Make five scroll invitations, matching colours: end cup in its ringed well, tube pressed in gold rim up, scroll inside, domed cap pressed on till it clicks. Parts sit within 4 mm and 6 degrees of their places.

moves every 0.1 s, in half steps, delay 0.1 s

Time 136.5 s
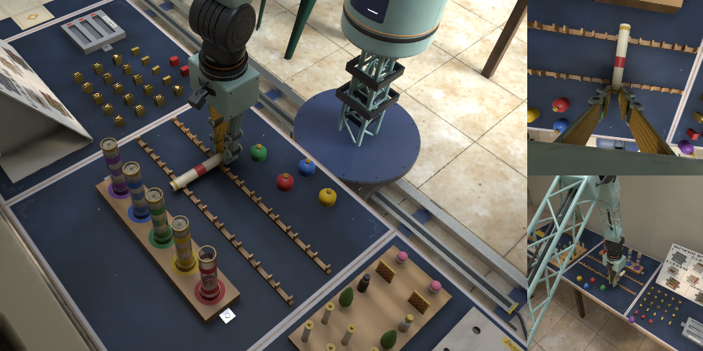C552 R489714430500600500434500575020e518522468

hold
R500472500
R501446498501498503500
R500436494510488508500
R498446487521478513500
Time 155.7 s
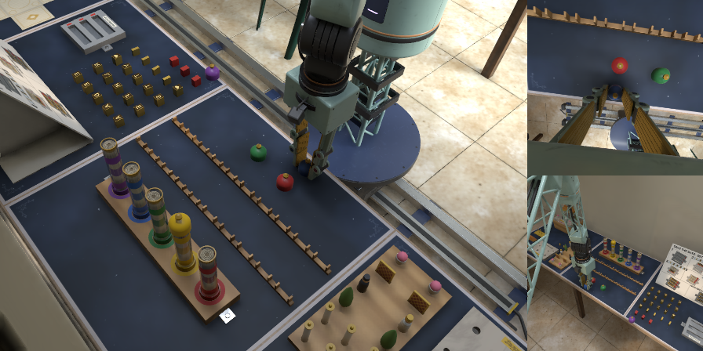C552 R534716425500600500434500575036e547517454

hold
hold
hold
R498478499
R496452499
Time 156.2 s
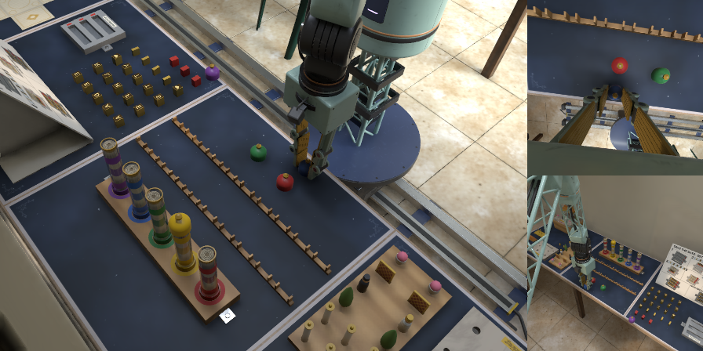C552 R534715425500600500434500575035e547517454

R485430495
R467420486
R444424479
R426434470
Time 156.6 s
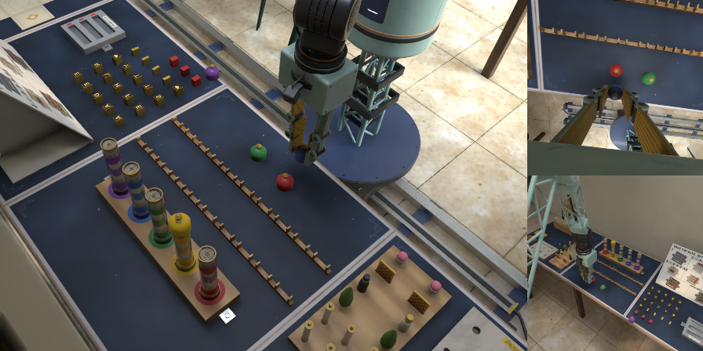C552 R529699423500600499434500575035e548507462

R415450465
R407458464
R405464463
R404468461
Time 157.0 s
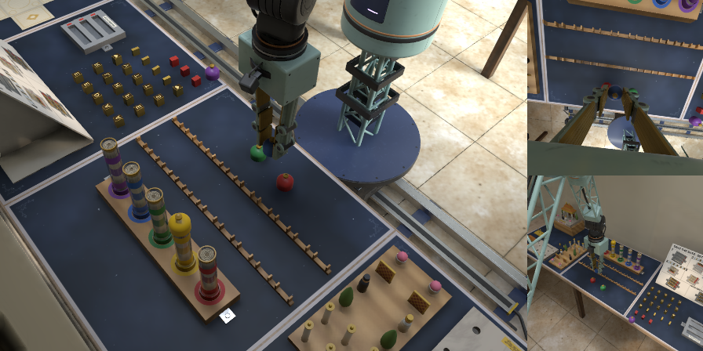C552 R511688415502600501434501575035e541504469

R405468461
R405468463
R403468463
R405468463
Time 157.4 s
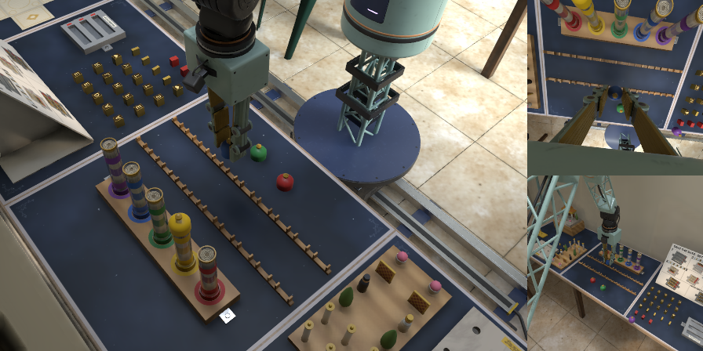C552 R490681407502600501434501575035e532507471

R405468463
R405468463
R405468463
R407472462
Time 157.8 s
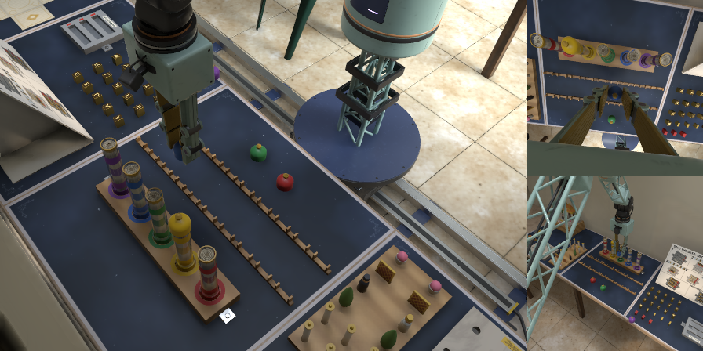C552 R469673398502600501434500575035e523513471

R415480465
R427488471
R446502479
R467512486
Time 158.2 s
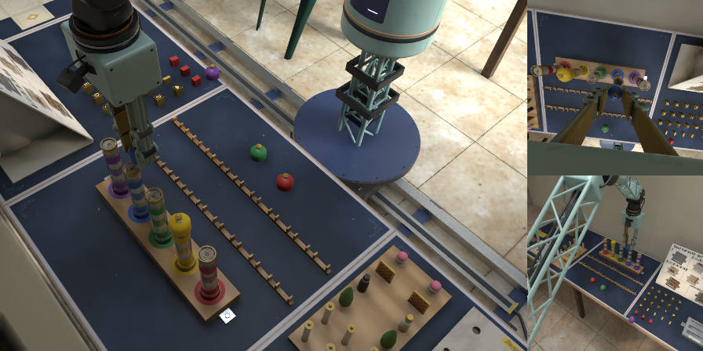C552 R452668391502600501434500575035e515523470

R484512492
hold
hold
hold
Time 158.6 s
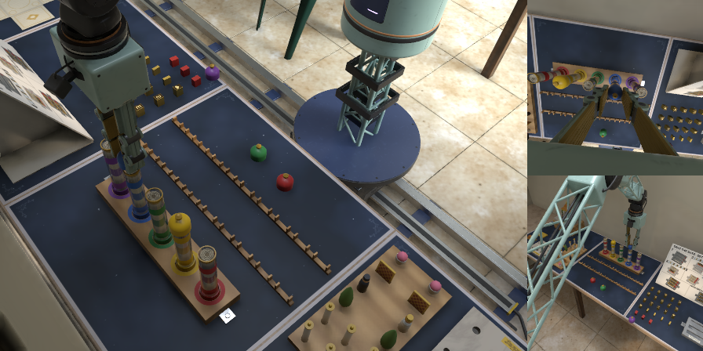C552 R449670390500600500434500575035e512526469

R500510500
R500518500
R500524500
R502522501
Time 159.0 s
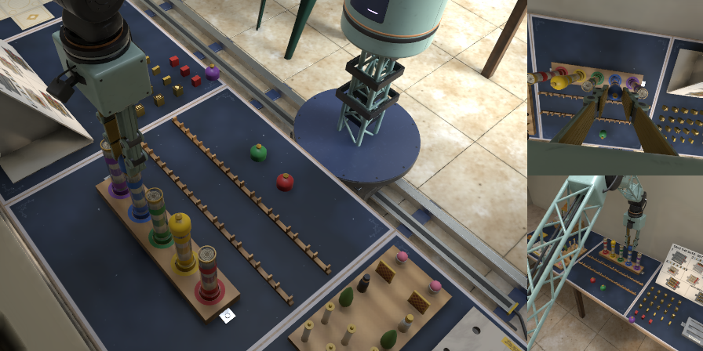C552 R449673390500600500434500575035e512527468

R500520500
R501518498
R501516498
R500514500
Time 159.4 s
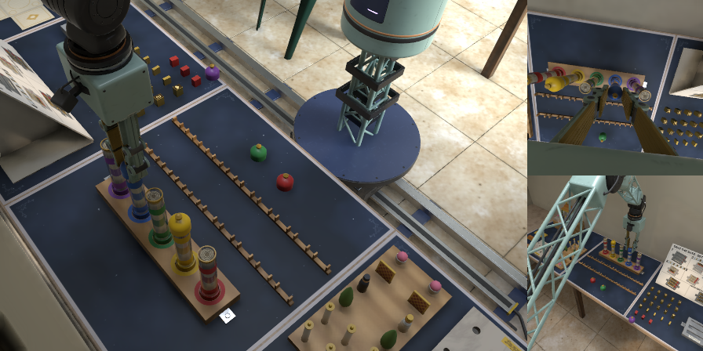C552 R449677390500600500434500575035e511529467

R499514502
R500518500
hold
R502518501
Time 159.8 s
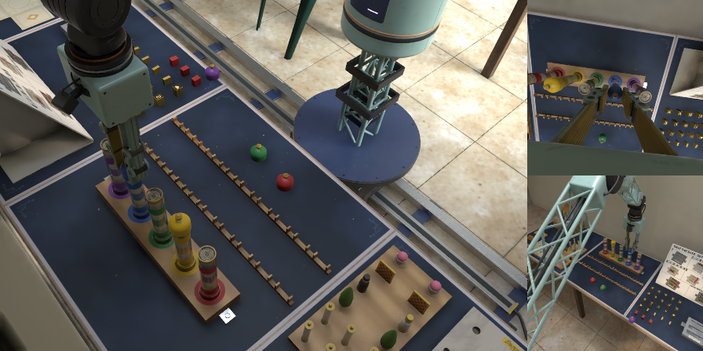C552 R449678390500600500434500575035e511530467

hold
hold
R501510503500500500500
R501502503500500500516
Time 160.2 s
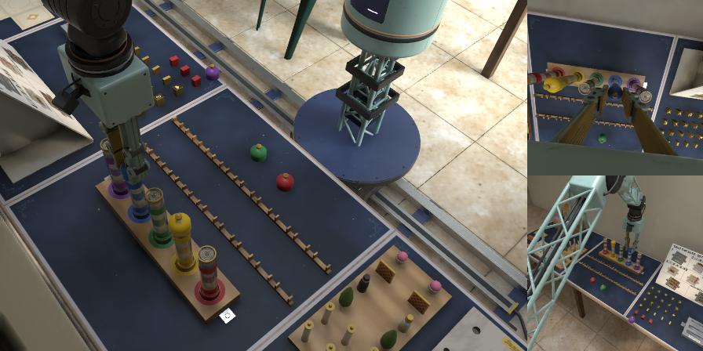C552 R449678390500600500434500575035e511530467

hold
R500502500
hold
hold
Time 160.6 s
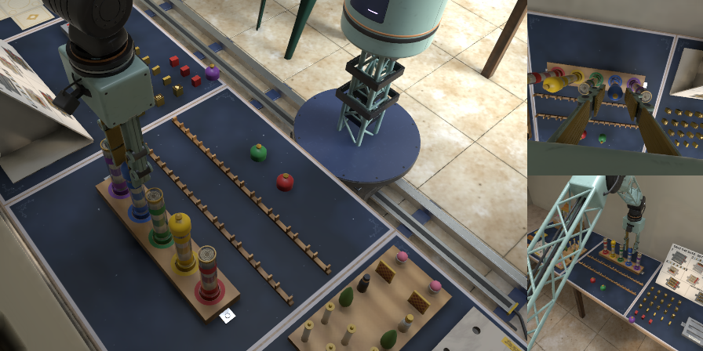C552 R449678390500600500434500575051e511529467

hold
R500496500
R499476502
R501456509
R512456540
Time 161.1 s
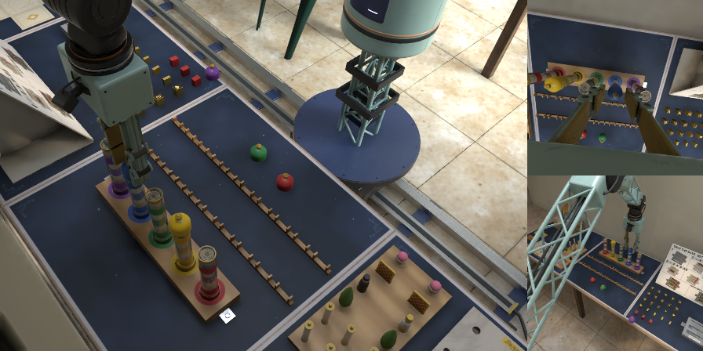C552 R449676390500600500434500575052e512528468

R520474572
R525498593
R526516602
R526528604
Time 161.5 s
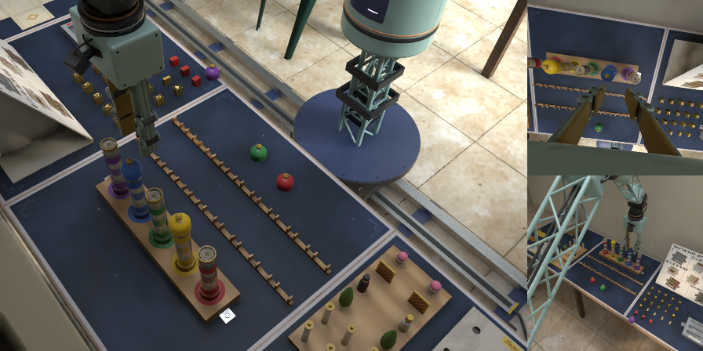C552 R452670404499600499434500575052e515515476

R526530602
R527530600
R526530602
R526530602
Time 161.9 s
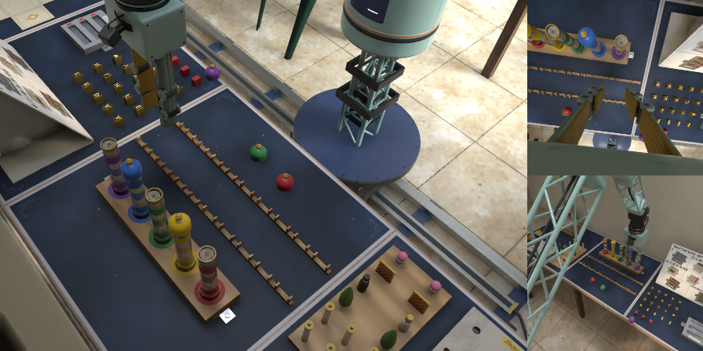C552 R458677427499600498434501575052e514506486

R526530602
R527530600
R526530602
R526532602
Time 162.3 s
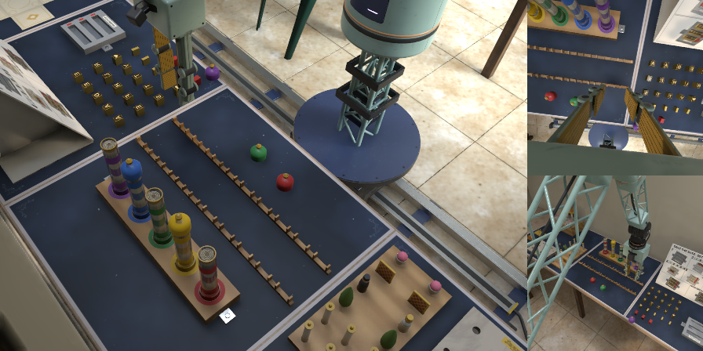C552 R464684449499600498434501575052e512501495

R526532602503500497503
R527530600
R527530600
R527532600504500499500
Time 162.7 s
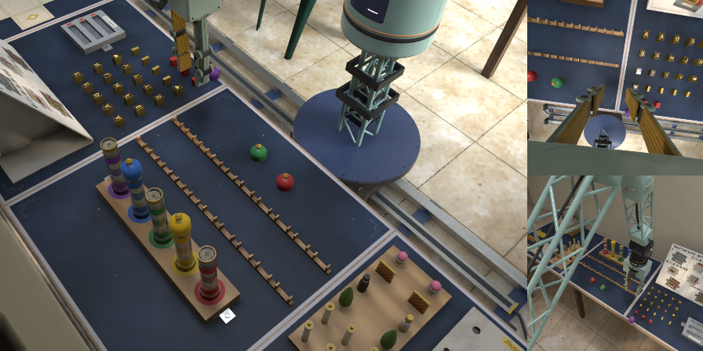C552 R470691472500600498434501575054e508499503

R526536596
R522540584
R517540567
R512536544
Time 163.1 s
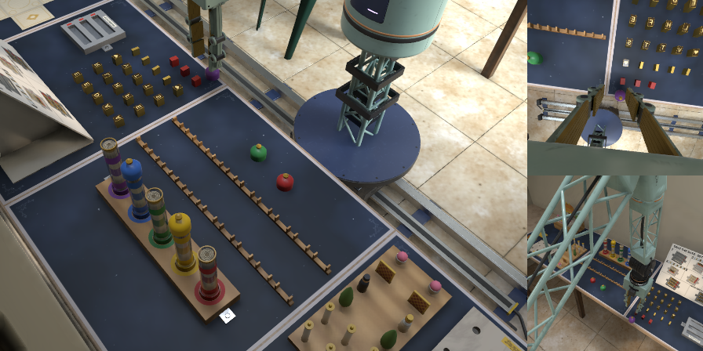C552 R475699493500600499434501575055e500500511

R509532524
R503520510
hold
hold
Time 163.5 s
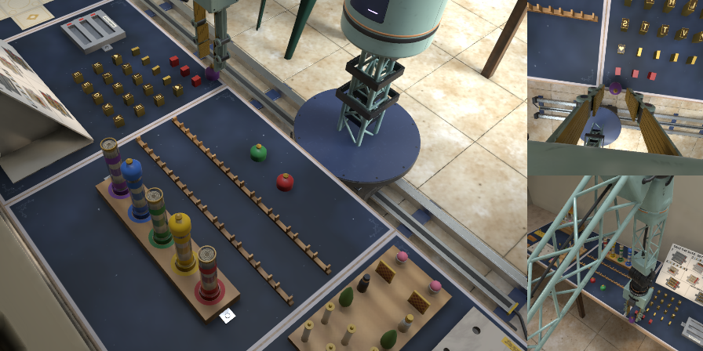C552 R477705500500600499434500575055e495505512

hold
R498514499
R500526500
R500536500
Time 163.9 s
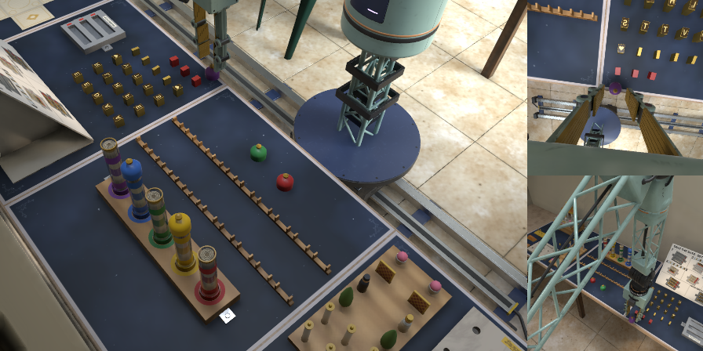C552 R477706500500600500434500575054e495506511

R500536500
R498532499
R500524500
R502510501
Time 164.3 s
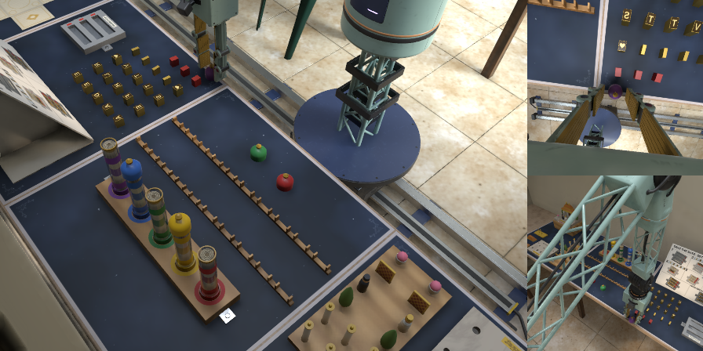C552 R476714500500600500434500575055e490513508

R500504500
hold
R499500502500500500471
hold
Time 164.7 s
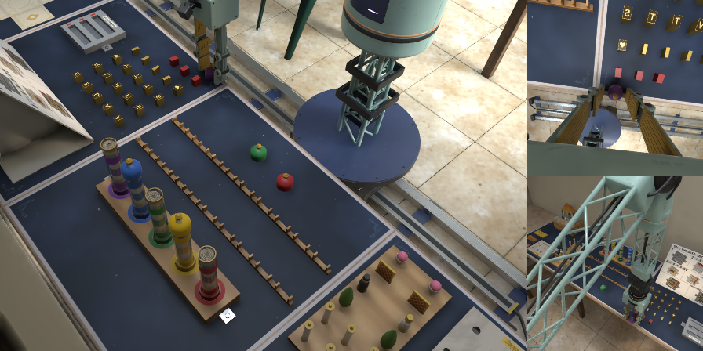C552 R477716500500600500434500575055e489514507

R500500500
hold
hold
hold
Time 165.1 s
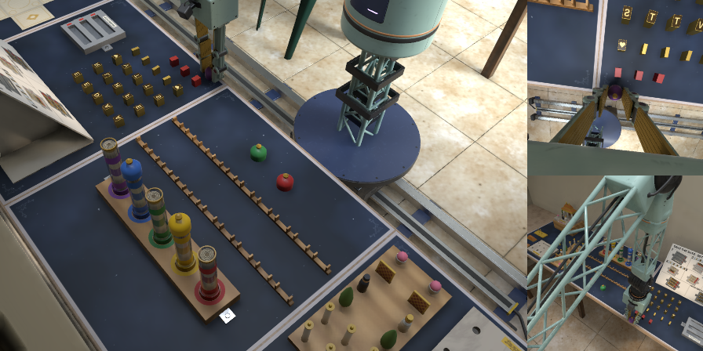C552 R477716500500600500434500575036e489514508

hold
hold
R500478500
R499452497
R495430484
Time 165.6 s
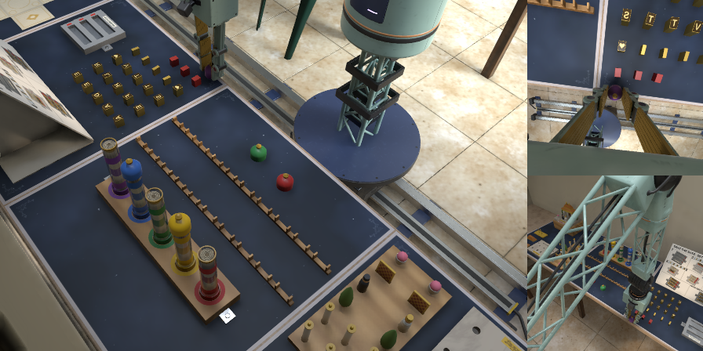C552 R477712500500600500434500575036e490512508

R486422466
R474426445
R468438428
R462454413
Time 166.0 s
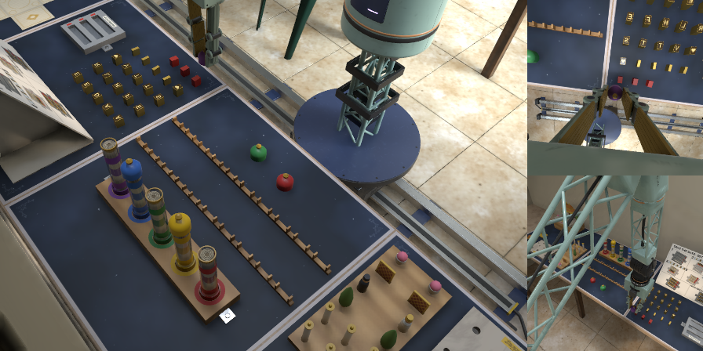C552 R473696491500600500434500575036e501500511

R460462406
R458468405
R458472405
R458470405
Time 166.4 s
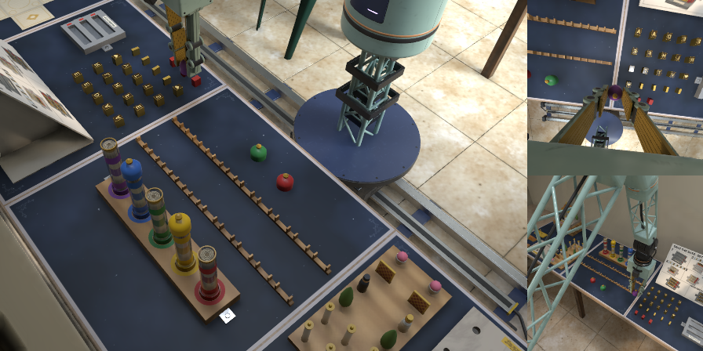C552 R464688471501600502434499575036e507499504

R461470404
R460470406
R460472406
R458472405
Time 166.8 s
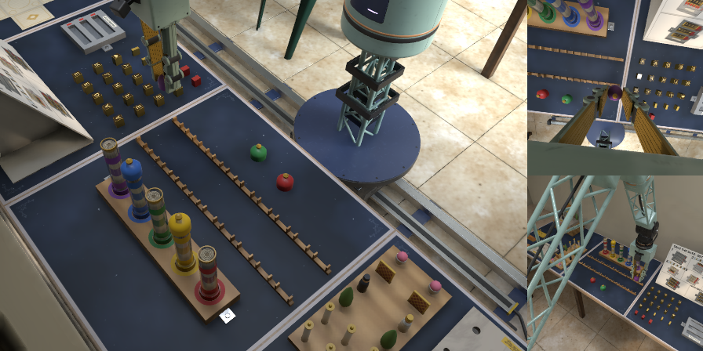C552 R456680450501600502434499575036e509502497

R458472405
R460472408
R460472408
R460472406
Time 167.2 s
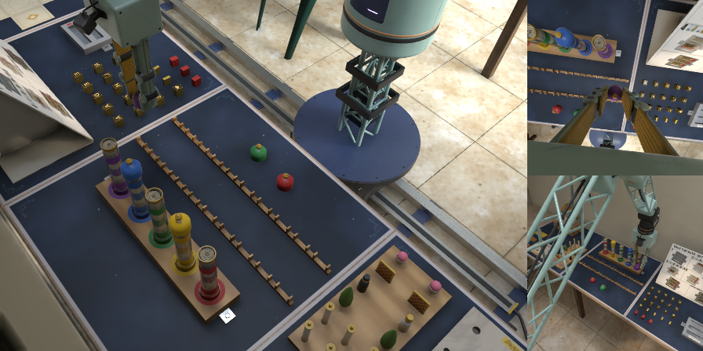C552 R447674429501600502434500575036e509509489

R460476408
R463484418
R470492428
R478504448
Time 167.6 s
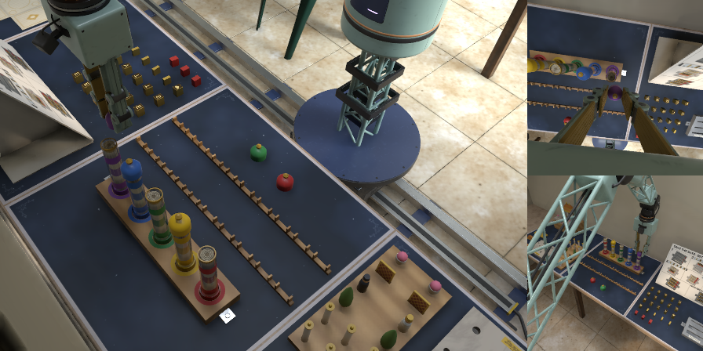C552 R439669410501600502434500575036e507518481

R486512468
R493512485
hold
hold
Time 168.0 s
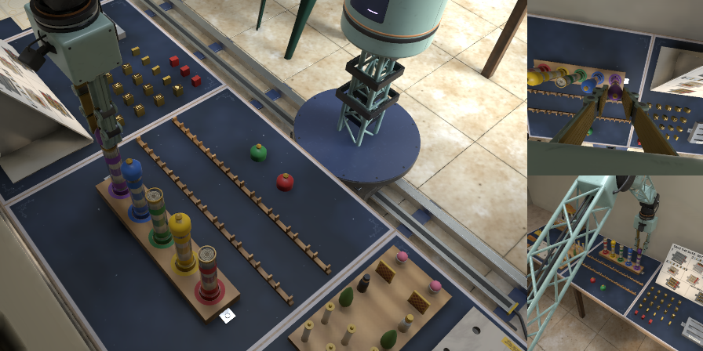C552 R436670404501600501434500575036e505525476

hold
hold
R498510499
R497520501
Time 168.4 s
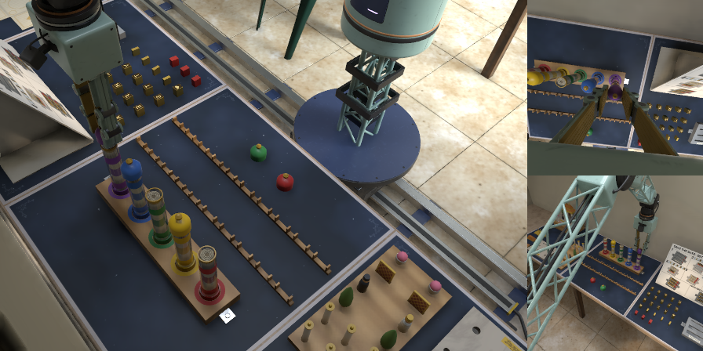C552 R436670404500600500434500575036e505524477

R499524502
R502522501
R500520500
R500520500
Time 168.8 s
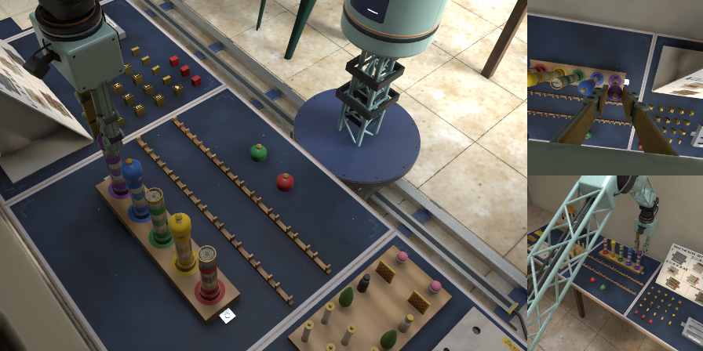C552 R436675404500600500434500575036e504526476

R500516500
R500514500
R500514500
R500518500
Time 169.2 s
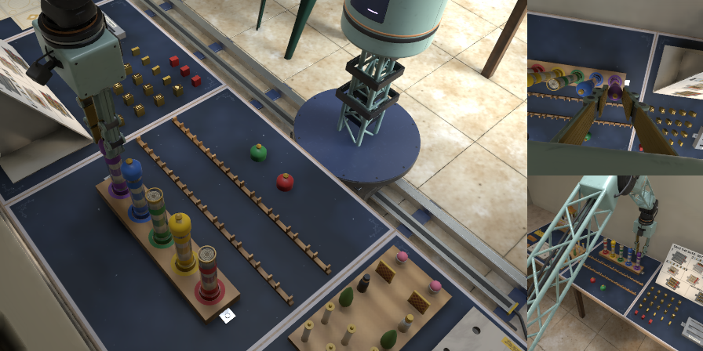C552 R436678404500600500434500575036e504528475

hold
hold
R500510500
R500502500500500500516
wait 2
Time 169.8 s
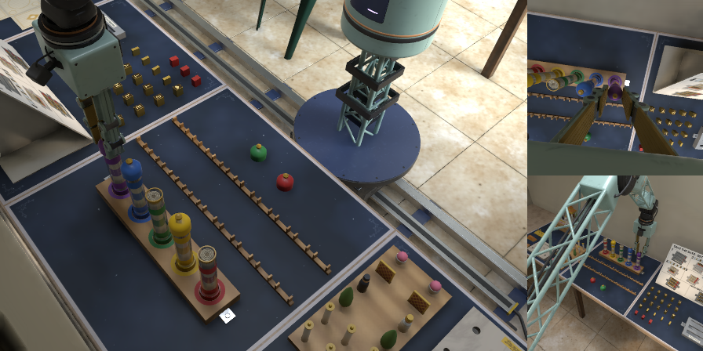C552 R436678404500600500434500575036e504528475

R500500500
hold
hold
R500498500
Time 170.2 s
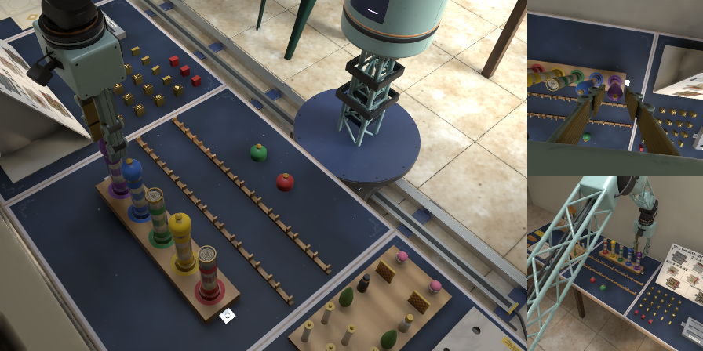C552 R436678404500600500434500575052e504528475

R500480500
R506462502
R532460513
R561476525
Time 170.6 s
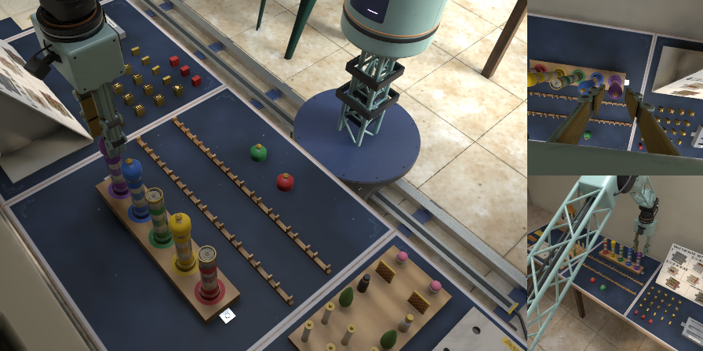C552 R436674404500600500434500575052e505525476

R578500531
R586524534
R587538536
R585538535
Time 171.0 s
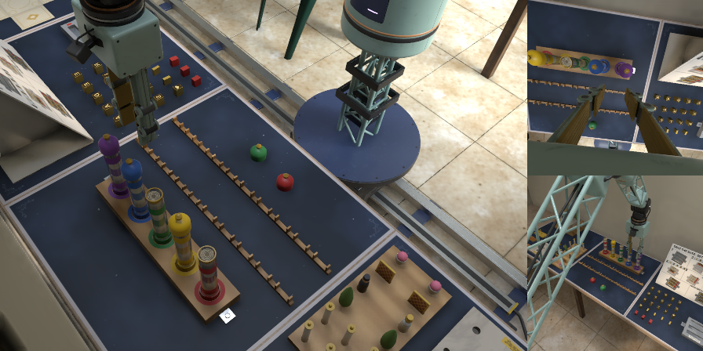C552 R452674411499600499434500575052e513513479

R585538535
R585540535
R585540535
R584540533
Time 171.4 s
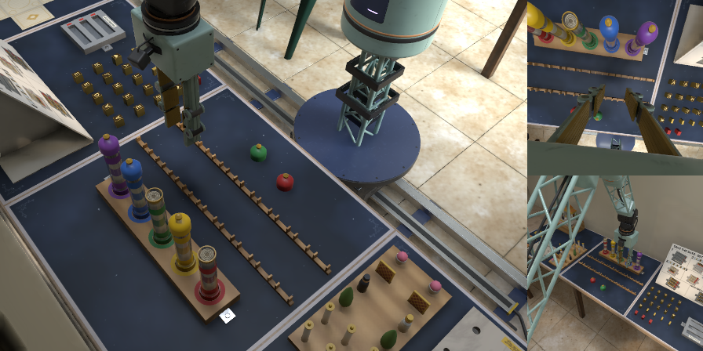C552 R471682419499600499434500575052e521508479

R586540534
R585538535501500496503
R583542535501500496503
R578544533501500496503
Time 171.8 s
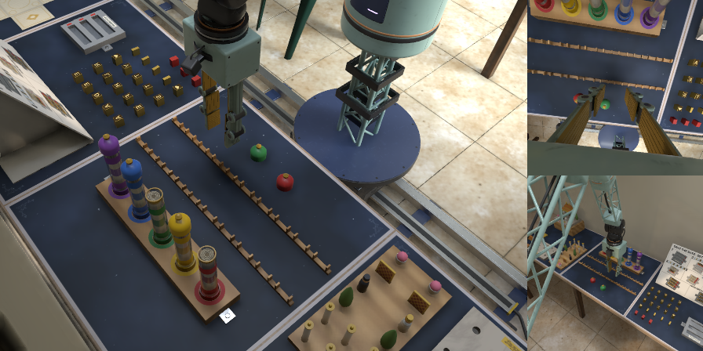C552 R490691427499600499434500575052e527506476

R567544527
R552542522
R533538514
R519530506
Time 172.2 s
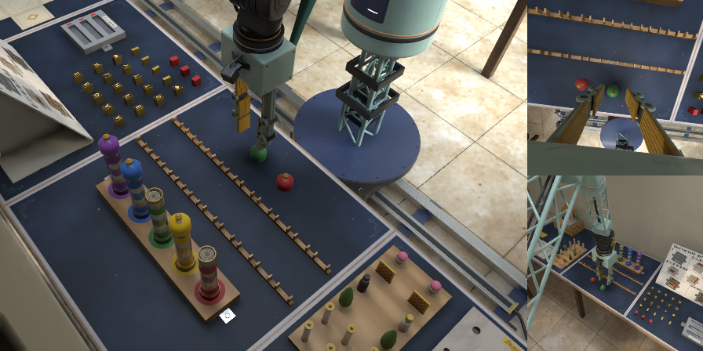C552 R505701433499600499434500575055e530508471

R507518504
hold
R498500499500500500500
hold
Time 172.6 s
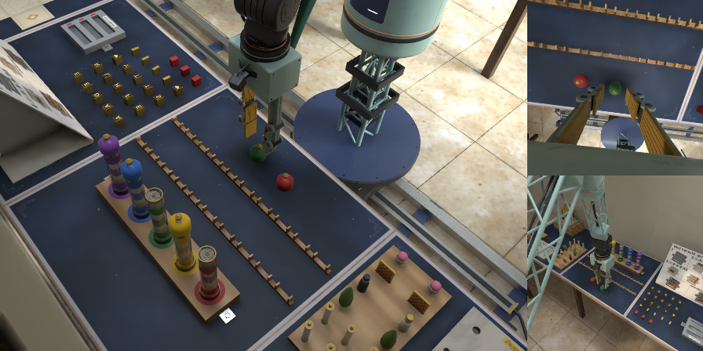C552 R507706434500600500434500575055e530511469

hold
R500512500
R500526500
R500536500
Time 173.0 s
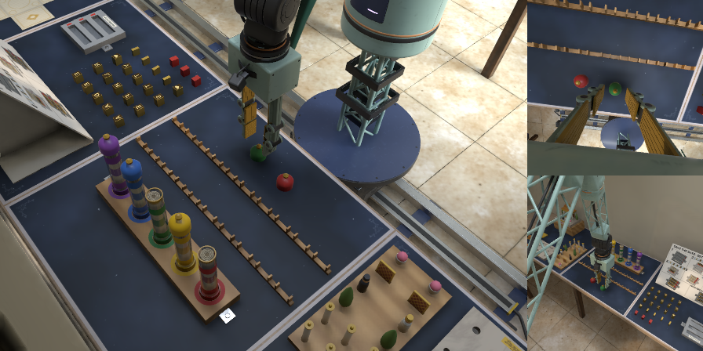C552 R507706434500600500434500575055e530511469

R502536501
R500532500
R500522500
R499512502
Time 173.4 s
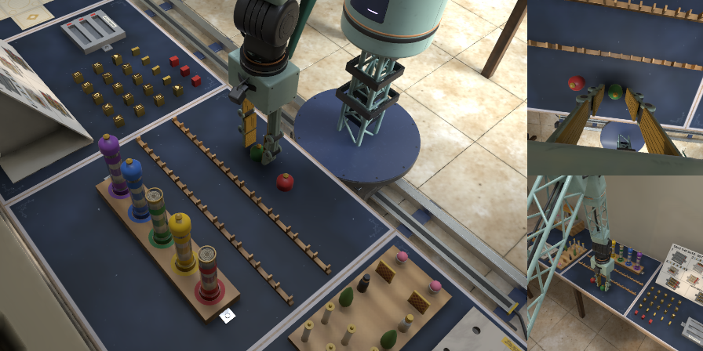C552 R507714434500600500434500575055e527518465

hold
R500500500
R502498501500500500471
hold
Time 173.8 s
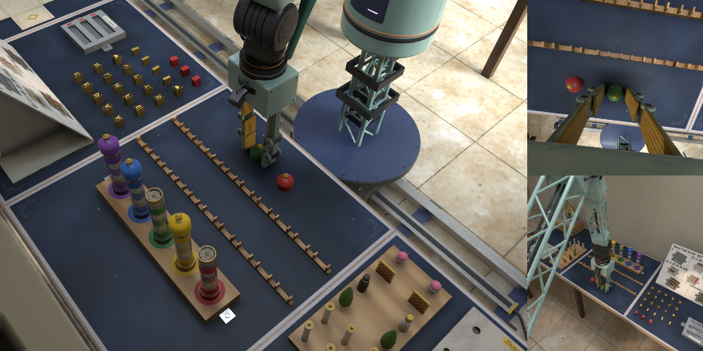C552 R507716434500600500434500575055e527519464

hold
hold
hold
hold
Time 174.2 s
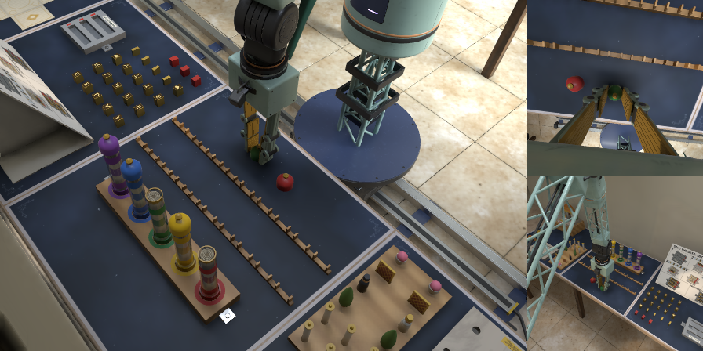C552 R507716434500600500434500575036e527519464

hold
hold
R500480500
R499456497
R491432489
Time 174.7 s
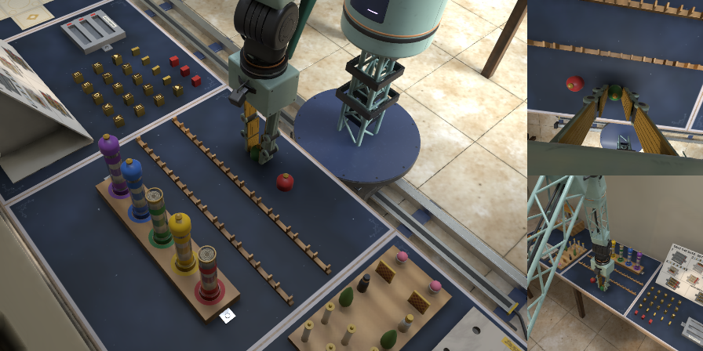C552 R507714434500600500434500575035e527517465

R481422476
R467422461
R457430447
R448444436
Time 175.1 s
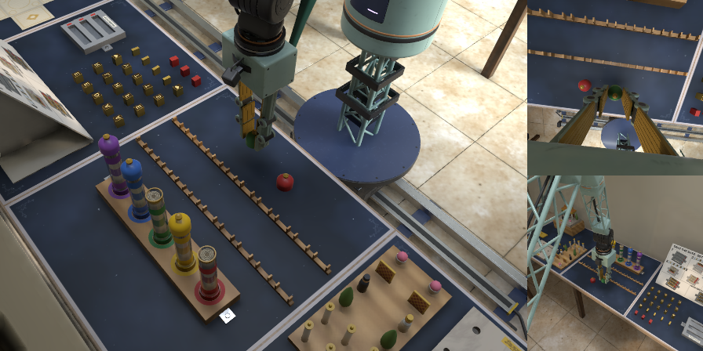C552 R503698429500600499434500575035e531507472

R444452430
R441460425
R439462424
R439462426
